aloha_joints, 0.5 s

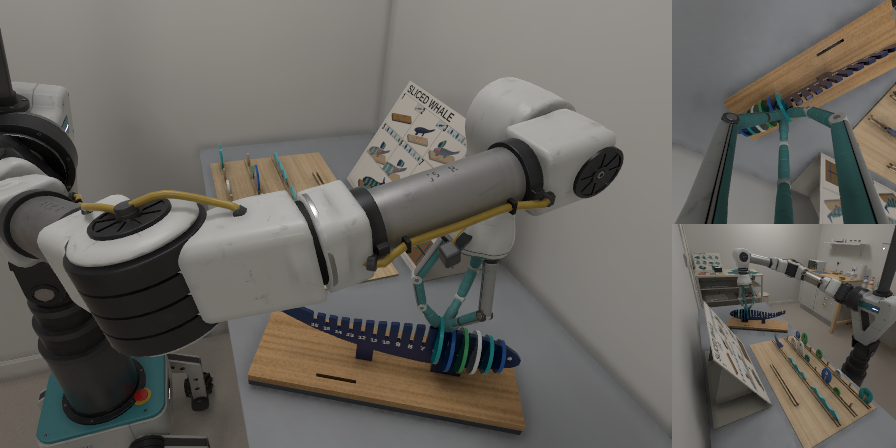R joints 128 58 -110 63 -79 102 90, 615 -467 984, -4 1 -100, -4 100 1, 1, tips 0 -5 199, 9 6 199, -4 2 199. Torso joints 224. Base. Camera 321 -785 1429, 29 76 -59, 95 -32 5
[2.229, 1.019, -1.923, 1.092, -1.376, 1.784, 1.579, 0.01, 0.000, -0.005, 0.199, 0.009, 0.006, 0.199, -0.004, 0.002, 0.199, 0.224, 0.000, 0.000, 0.000]

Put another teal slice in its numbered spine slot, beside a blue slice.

[2.239, 1.010, -1.919, 1.077, -1.376, 1.801, 1.574, 0.06, 0.000, -0.011, 0.199, 0.014, 0.008, 0.199, -0.010, 0.005, 0.200, 0.224, 0.000, 0.000, 0.000]
